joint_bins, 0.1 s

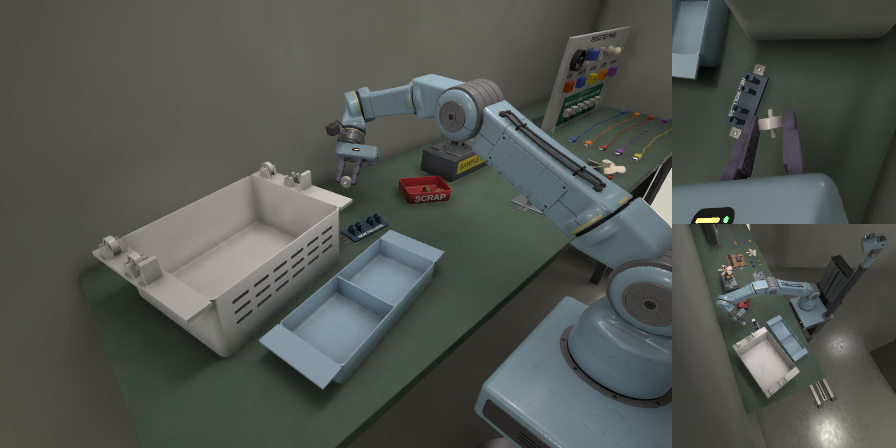R joints 2 60 -4 48 -3 122 11, 684 81 980, -35 61 -72, 87 49 -1, 26. Torso joints 506. Base. Camera 64 621 1387, 64 -54 -55, -64 -77 0

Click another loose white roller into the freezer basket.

123 124 126 128 136 124 141 0 128 128 128 128
